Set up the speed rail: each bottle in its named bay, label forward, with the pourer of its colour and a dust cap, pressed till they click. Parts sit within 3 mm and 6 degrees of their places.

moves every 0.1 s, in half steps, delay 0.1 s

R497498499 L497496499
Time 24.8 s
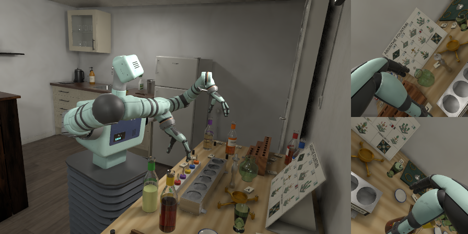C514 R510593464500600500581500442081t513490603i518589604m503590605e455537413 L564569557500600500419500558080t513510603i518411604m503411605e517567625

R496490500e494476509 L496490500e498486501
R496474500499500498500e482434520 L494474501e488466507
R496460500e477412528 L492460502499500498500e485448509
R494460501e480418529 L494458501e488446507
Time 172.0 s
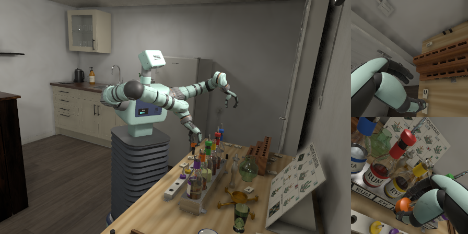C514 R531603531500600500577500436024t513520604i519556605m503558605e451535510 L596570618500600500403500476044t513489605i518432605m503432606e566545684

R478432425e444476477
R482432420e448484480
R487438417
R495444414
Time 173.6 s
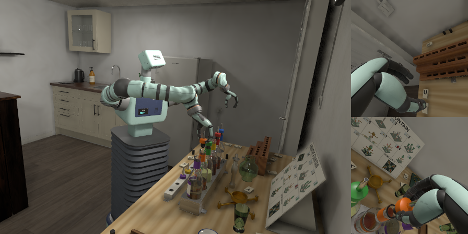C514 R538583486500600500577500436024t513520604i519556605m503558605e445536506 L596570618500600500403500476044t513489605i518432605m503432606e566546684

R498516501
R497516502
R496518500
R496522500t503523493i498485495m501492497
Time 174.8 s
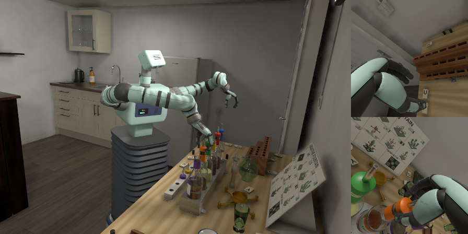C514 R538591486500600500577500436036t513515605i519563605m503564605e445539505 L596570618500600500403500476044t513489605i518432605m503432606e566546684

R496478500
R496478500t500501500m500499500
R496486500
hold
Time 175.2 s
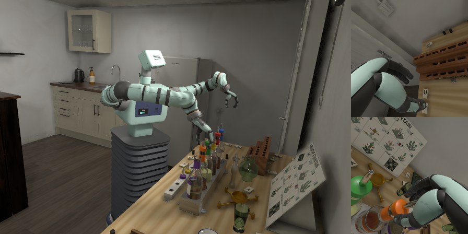C514 R538588486500600500577500436036t513515605i518563605m503563605e445538506 L596570618500600500403500476044t513489605i518432605m503432606e566546684

hold
Rt499506500i499494500m500494500
Rt499511500i499489500m500489500
Rt500507499i500495499m500498499
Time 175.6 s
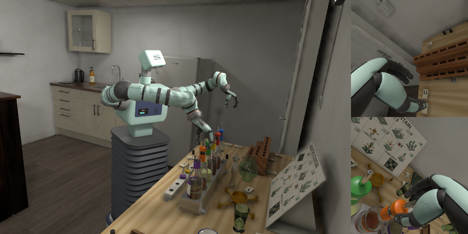C514 R538588486500600500577500436026t512520605i518558606m503558606e445538506 L596570618500600500403500476044t513489605i518432605m503432606e566546684

Rt500501500i500498500m500499500
Rt500503500i500497500m500496500
Rt501508498i500493499m500496499
Rt500501500i500498500m500498500
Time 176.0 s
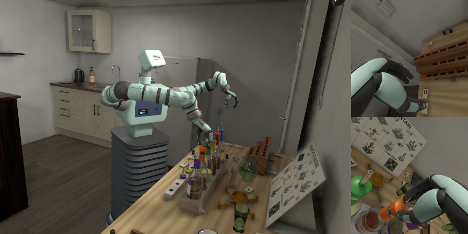C514 R538588486500600500577500436015t513525604i518553605m503554605e445538506 L596570618500600500403500476044t513489605i518432605m503432606e566546684

Rt500503500i500498500m500499500
Rt501511497i500493498m500496499
Rt500499500i500499500m501500500
R497500502t500497501i500502501m500500501
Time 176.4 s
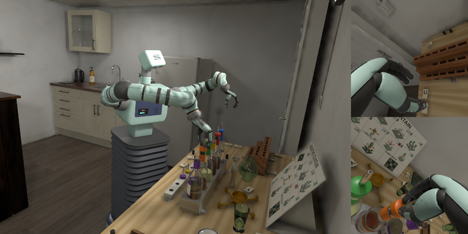C514 R538588486500600500577500436006t513531603i518549604m503552604e445538506 L596570618500600500403500476044t513489605i518432605m503432606e566546684

R497504502i500504501
R497508499
R499514498i500501500
R498518497
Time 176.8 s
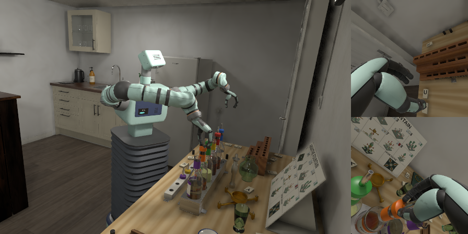C514 R538588486501600499577499436013t513526605i518552605m503551604e445538506 L596570618500600500403500476044t513489605i518432605m503432606e566545684

R498520497
R498526497t500501500m500502502
R500530496
R500532496m500503503
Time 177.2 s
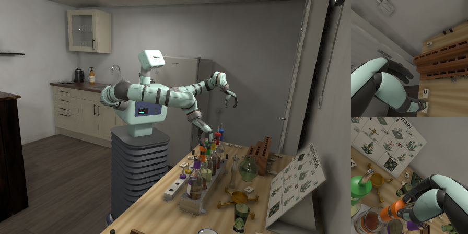C514 R538589486501600499577499436014t513525605i518553605m503550603e446539506 L596570619500600500403500476044t513489605i518432605m503432606e566545684

hold
Rt500502500
Ri500499500m500504504
hold
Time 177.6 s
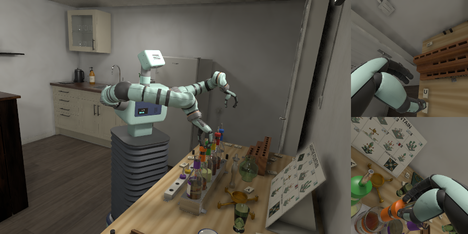C514 R538589486501600499577499436014t513525605i518552605m503551604e446539506 L596570619500600500403500476044t513489605i518432605m503432606e566545684

R498526497
R496518498t499503499m500505504
R495510499t499497499i500506500m501512504
R494500501t499492499i500509500m501516504
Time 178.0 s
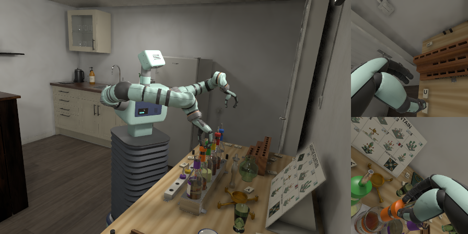C514 R538589486500600499577499436014t513526604i518553605m504551604e446539506 L596570618500600500403500476044t513489605i518432605m503432606e566545684

R495496503t499491500m500518504
Rt500494501m500511501
Rt501498500m499498498
R495494503t501500500m499494498
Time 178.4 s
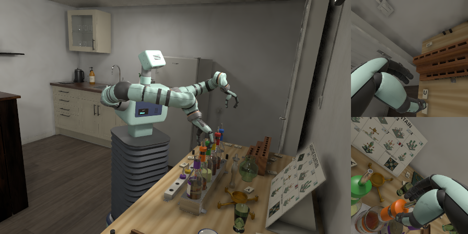C514 R538589486500600500577500436034t512517604i518561605m504567607e445538506 L596570618500600500403500476044t513489605i518432605m503432606e566546684

Rm500494498
Rm500497499
hold
R497500499
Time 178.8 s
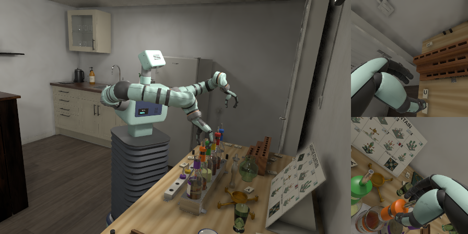C514 R538588486500600500577500436030t513518604i518561605m504561605e445538506 L596570618500600500403500476044t513489605i518432605m503432606e566546684

hold
hold
hold
R496482500t500494500i500506500m500506500
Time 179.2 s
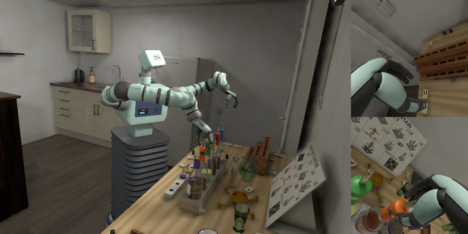C514 R538589486500600500577500436030t513518604i518561605m503561605e445538506 L596570618500600500403500476044t513489605i518432605m503432606e566546684

R496466500t500492500i500508500m500508500
R497450502i500507500
R494438506500498500500
R486440523500496500500t500498500
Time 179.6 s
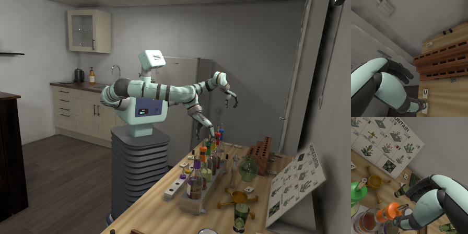C514 R538579486500600500577500437045t513511604i518568605m503569605e445533507 L596570618500600500403500476044t513489605i518432605m503432606e566546684

R477452539500494500500
R466478548500494500500
R461508552500492500500
R458542551500492500500
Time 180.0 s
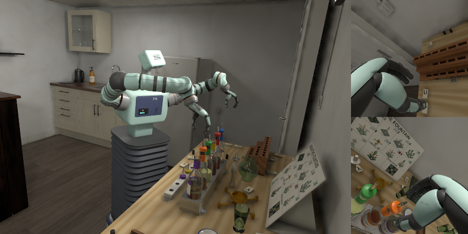C514 R532575496500600499580499441046t513510604i518569605m503569605e438528506 L596570618500600500403500476044t513489605i518432605m503432606e566546684

R458570546501490502500
R462586542501490502500e479538477
R470592539502490499500e489548478
R478596537502490499500e498548480
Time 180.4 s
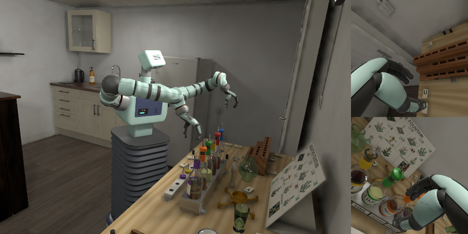C514 R524593506500600499584499447046t513510604i518569605m503569605e432535502 L596570618500600500403500476044t513489605i518432605m503432606e566546684

R481598535501490502500e506550487
R484598535501490502500e509558488
R487596533500490500500
R490590530500490500500
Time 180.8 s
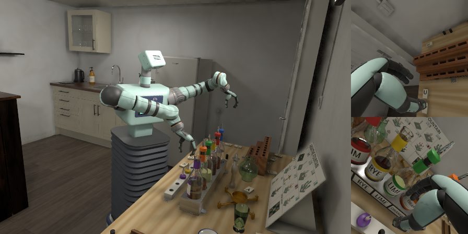C514 R521615513500600500588500453047t513510604i518569605m503569605e434547499 L596570618500600500403500476044t513489605i518432605m503432606e566546684

R489580525500490500500
R494558520
R494536513500496500500
R495516508
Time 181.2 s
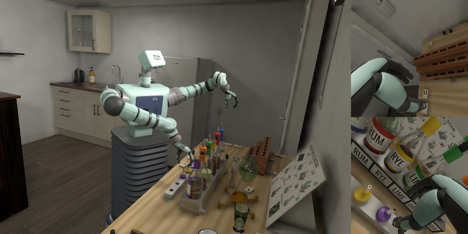C514 R520629518499600500591501458047t513510604i518569605m503569605e436555499 L596570618500600500403500476044t513489605i518432605m503432606e566546684

R497502502
hold
hold
hold
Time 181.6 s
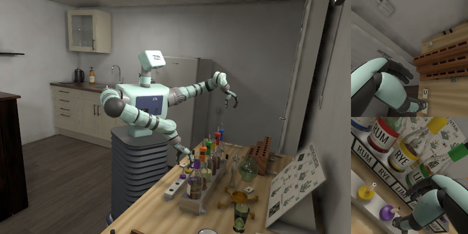C514 R520629518499600500591500458047t513510604i518569605m503569605e436556499 L596570618500600500403500476044t513489605i518432605m503432606e566546684

hold
R498496501
hold
hold
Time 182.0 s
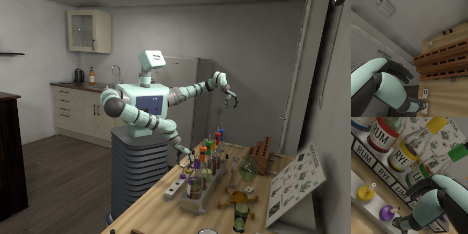C514 R520629518499600500591500458047t513510604i518569605m503569605e437556499 L596570618500600500403500476044t513489605i518432605m503432606e566546684

hold
R497506499501500497500
R496520500
R496536500
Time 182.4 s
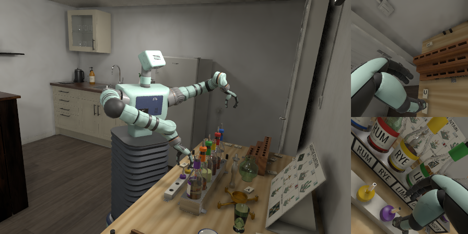C514 R520632518500600500591500458047t513510604i518569605m503569605e436558499 L596570618500600500403500476044t513489605i518432605m503432606e566546684

R498546501
R498546501
R498540501t500504500i500497500m500497500
R497530502t500506500i500495500m500495500
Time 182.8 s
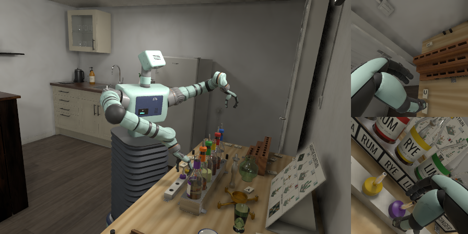C514 R520642518500600500591500458045t513510604i518568605m503568605e438565499 L596570618500600500403500476044t513489605i518432605m503432606e566546684

R497520502i500495500m500495500
R497508499t500504500i500495500m500495500
Rt500504500i500495500m500495500
Ri500494500m500495500
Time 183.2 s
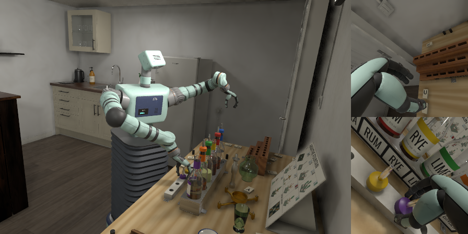C514 R520645518500600500591500458033t513516604i518562606m503562605e438567499 L596570618500600500403500476044t513489605i518432605m503432606e566546684

Rt500504500i500494500m500495500
Rt500504500i500494500m500495500
Rt500499500i500500499m500495500
Rt500505499i500495499m500498499
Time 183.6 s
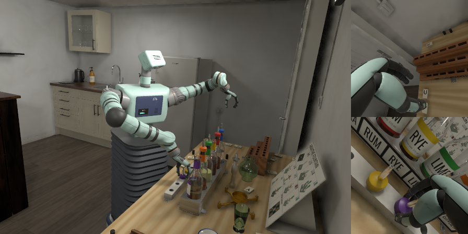C514 R520645518500600500591500458028t512517605i518558606m503557606e438567499 L596570618500600500403500476044t513489605i518432605m503432606e566546684

Rt502518496i499488497m500496498
R498496501t502524493i499485496m500495497
R498484501m500494498
R497470502t502523493i500484495m500493497
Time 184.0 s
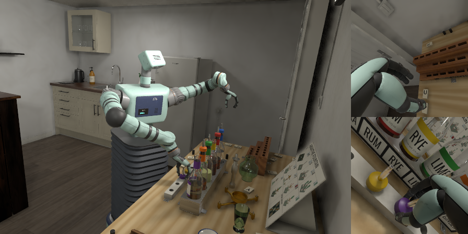C514 R520643518500600500591500458025t512519604i518557606m503557605e438567499 L596570618500600500403500476044t513489605i518432605m503432606e566546684

R496458500500502500500
R495446496500504500500t503523493m501492498
R490432480500510500500t503524493i498483495
R484422465500514500500i498483494m501492497
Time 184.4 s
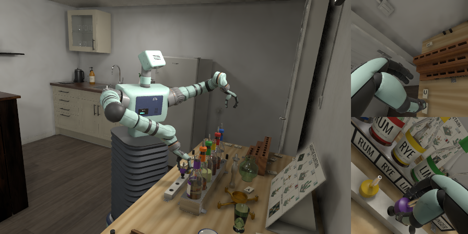C514 R519632516501600500589499455025t512519604i519557606m503557605e436558498 L596570618500600500403500476044t513489605i518432605m503432606e566546684

R480416451500518500500
R481414441500518500500t503527491i499482494m500491497
R486414438501518502500t504530489i499480493m500491497
R491416438500520500500
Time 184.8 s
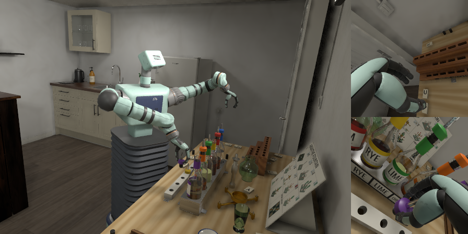C514 R516614504500600500582500443025t512519604i519556606m503556605e428546498 L596570618500600500403500476044t513489605i518432605m503432606e566546684

R495416438500520500500m501490496
R502414438500520500500i498480492
R509414438500520500500
R516416437500518500500
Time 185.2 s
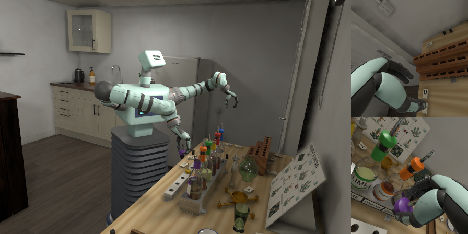C514 R517596490500600501573500431024t512519604i520556605m504556605e426537499 L596570618500600500403500476044t513489605i518432605m503432606e566546684

R526422435498518501500
R535434434498518501500
R540456434499518498500
R541478440499516498500
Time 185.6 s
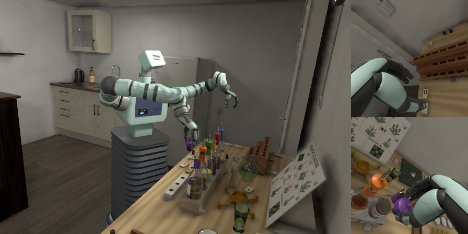C514 R525582475500600501563501422024t512519604i520556605m504556605e435533503 L596570618500600500403500476044t513489605i518432605m503432606e566546684

R533496454497512499500
R520506471497508499500
R509506488
hold
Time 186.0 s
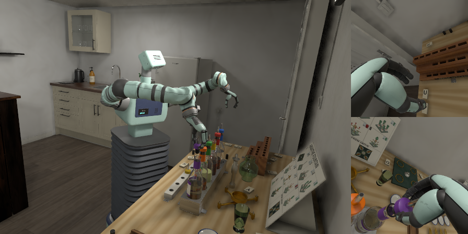C514 R530583468500600501558501418024t512519604i520556605m504556605e444536505 L596570618500600500403500476044t513489605i518432605m503432606e566546684

hold
hold
hold
Rt505530489
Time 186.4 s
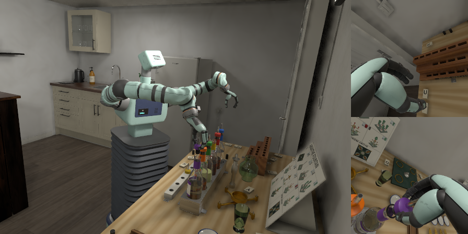C514 R530583468500600500558500418024t512519604i520556605m504556605e444536505 L596570618500600500403500476044t513489605i518432605m503432606e566546684

hold
R497500502
hold
hold
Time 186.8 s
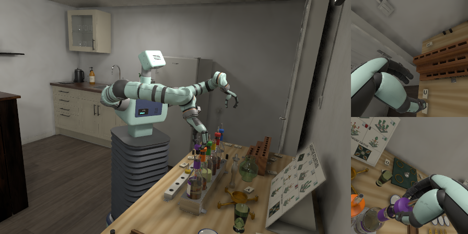C514 R530583468500600500558500418024t513519604i520556605m504556605e444536505 L596570618500600500403500476044t513489605i518432605m503432606e566546684

hold
R498502497
R499508494
R497512495
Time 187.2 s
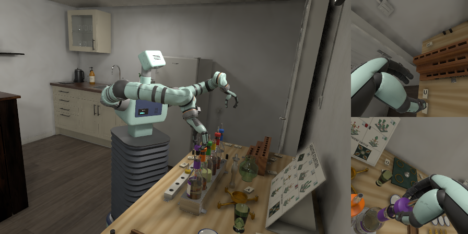C514 R531585468500600500558500418024t513519604i520556605m504556605e444537505 L596570618500600500403500476044t513489605i518432605m503432606e566546684

R496514498
R496518500
R497522502t504523493i498485495m500493498
R497520502t501508498i499495498m500497499
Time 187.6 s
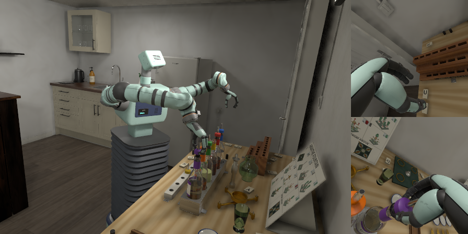C514 R531589467500600500558500418025t513519604i520556605m504556605e444540505 L596570618500600500403500476044t513489605i518432605m503432606e566546684

R497516502t500499500i500501500m500501500
R496508500t499499500i500501500m500501500
Rt500499500i500501500m500502500
Rt500499500i500502500m500503500
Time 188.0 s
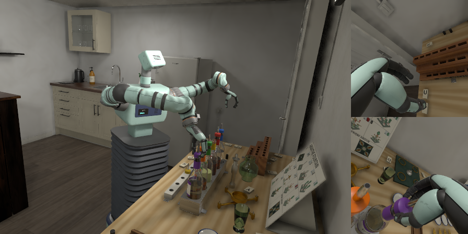C514 R531592467500600500558500418029t513516605i520558606m504558605e444541504 L596570618500600500403500476044t513489605i518432605m503432606e566546684

Rt500496500i500506500m500506500
R497490502t499497500i499506500m500504500
R498480504t499499500i498503500
R496478505m500501500
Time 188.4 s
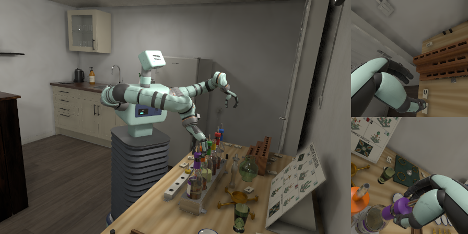C514 R531590468500600500558500418037t513514605i519564606m504563605e444540504 L596570618500600500403500476044t513489605i518432605m503432606e566546684

R496478505t500502500
hold
R496494500
hold
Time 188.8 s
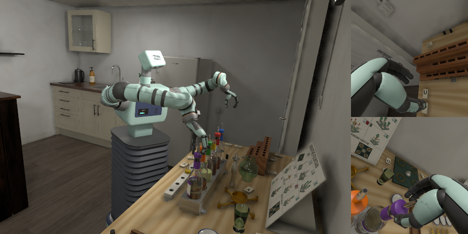C514 R530588468500600500558500418035t513515605i518563606m504563605e444538505 L596570618500600500403500476044t513489605i518432605m503432606e566546684

Rt500506500i500494500m500494500
Rt500511500i500489500m500489500
Rt500507499i500495499m500497499
Rt500501500i500498500m500498500
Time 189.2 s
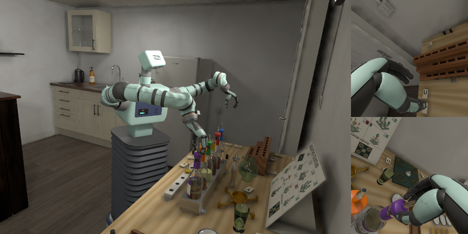C514 R530588468500600500558500418020t513523604i518555605m504556605e444538505 L596570618500600500403500476044t513489605i518432605m503432606e566546684

Rt500503500i500497500m500496500
Rt500508498i500493498m500496499
Rt500501500i500498500m500498500
Rt500502500i500498500m500499500
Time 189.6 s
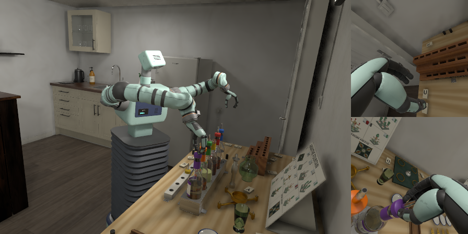C514 R530588468500600500558500418012t513528603i518551604m504553605e444538505 L596570618500600500403500476044t513489605i518432605m503432606e566546684

Rt501510497i499493498m500496499
Rt500501500i500499500m500499500
R497500502t500507498i500495499m500497499
R498504501t499494502i500504502m500501501
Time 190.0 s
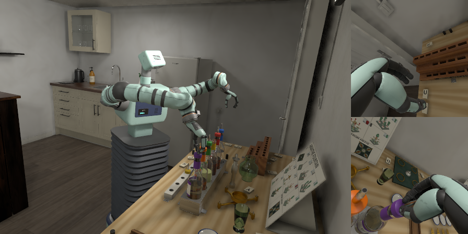C514 R530588468500600500558500418007t513531603i518549604m504551605e444539505 L596570618500600500403500476044t513489605i518432605m503432606e566546684

R497508499i500504501
R496512498i500505501m500502501
R498516497t500498500
R498520497501500502500i500501500m499504502
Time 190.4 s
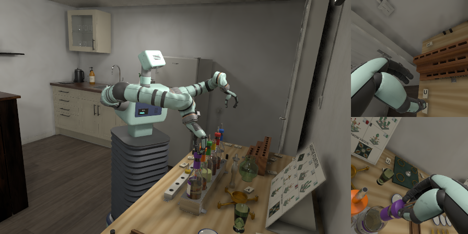C514 R531589468501600500558499418013t512526605i518553606m504549603e444539505 L596570618500600500403500476044t513489605i518432605m503432606e566546684

R498522497i500499500m499505503
R498526497t500501500m499505504
R497528495m500506503
Rt501505499i500496499m500503502
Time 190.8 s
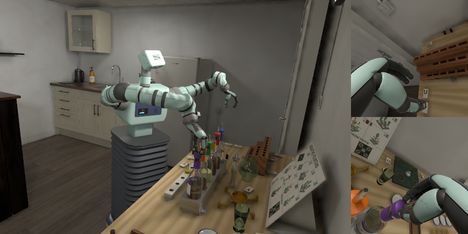C514 R531589468500600499558499418013t512526604i518553606m503550603e445540505 L596570619500600500403500476044t513489605i518432605m503432606e566545684

Rt501507498i500495498
R499528494t501507498i500494498m500502502
Rt501509498i500493498m500501502
Rt501510498i499492498
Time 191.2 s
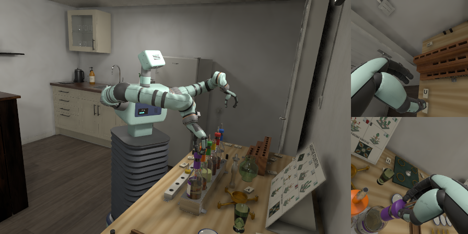C514 R531589468500600500558500418013t512526604i518553606m504550602e445540505 L596570619500600500403500476044t513489605i518432605m503432606e566545684

R498522497t501511498m500501502
R496514498t501512497i499491497
R496506500t501510497i500492497
R496498500t501503499i500498499m500505502
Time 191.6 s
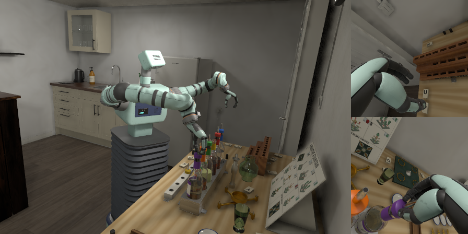C514 R531589468500600500558500418012t512527604i518553606m504550603e445540505 L596570618500600500403500476044t513489605i518432605m503432606e566546684

R494494501t500494500i500505499m500509502
Rt500490501i500509501m500510502
Rt500490501i500509501
Ri500504500
